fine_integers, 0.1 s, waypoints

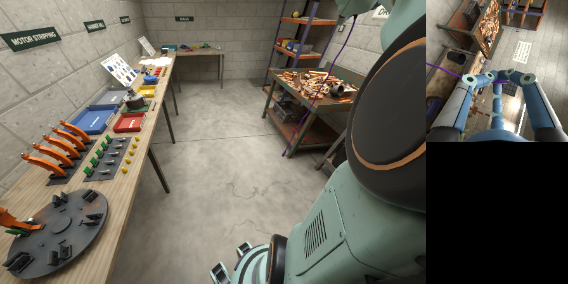R 303 -459 1505, 34 -88 -34, -22 -42 88, 8, tips 0 -5 145, 7 4 143, -19 12 146. Base. Camera 44 167 1511, 62 -38 -69, -52 -85 0
30278,-45877,150461,19458,1,4897,752,0,-475,14526,692,437,14257,-1886,1199,14594,0,0,0

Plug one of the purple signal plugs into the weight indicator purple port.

30292,-45852,151752,19515,89,4820,0,0,532,13986,-37,-7,13805,-468,128,13798,1,21,-2
